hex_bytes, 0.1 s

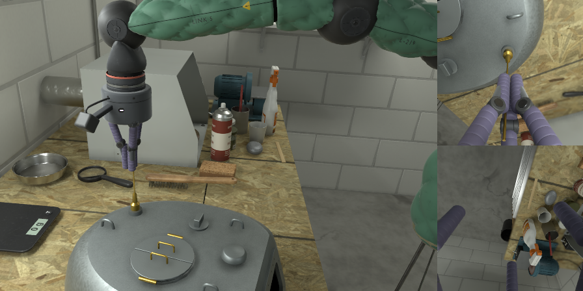R 391 119 1104, 0 100 0, -75 0 -66, 102. L -145 330 607, 0 100 0, -100 0 1, 2. Camera 587, 2 42 90, 100 -6 0

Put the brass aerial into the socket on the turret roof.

8008008008008008000007F68007FB800801A6DFFF
